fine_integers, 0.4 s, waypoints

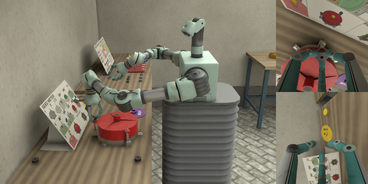R 557 -355 235, 79 -21 -58, -35 61 -71, 38, tips 0 -27 147, 23 14 146, -23 13 146. L 611 37 117, 0 0 -100, 79 -62 0, 24, tips 0 20 145, 18 -11 145, -17 -10 145. Base. Camera 255 1487 844, 6 -93 -37, -100 -5 -3
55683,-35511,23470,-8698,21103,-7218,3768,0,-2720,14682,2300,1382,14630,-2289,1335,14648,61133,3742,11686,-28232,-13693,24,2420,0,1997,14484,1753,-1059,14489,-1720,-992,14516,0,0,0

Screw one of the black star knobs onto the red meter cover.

55661,-35475,23494,-8704,21096,-7233,3748,0,-2678,14602,2304,1396,14625,-2291,1332,14628,61152,3731,11828,-30717,-6213,-102,2694,0,2260,14528,1886,-1168,14520,-1861,-1096,14539,0,-11,-1
